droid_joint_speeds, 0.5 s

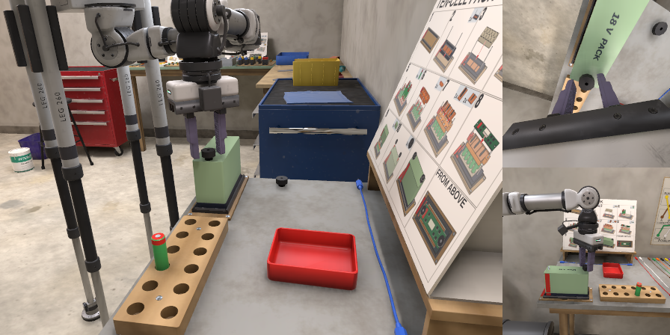R joints -42 94 84 97 85 95 138, 763 -57 127, 0 0 -100, 23 97 0, 37. Torso joints 665. Camera 1273 -373 327, -72 59 -37, 64 77 -3

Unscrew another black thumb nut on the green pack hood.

[0.00, -0.01, 0.01, 0.00, 0.01, -0.01, 0.00, 0.84, 0.000]
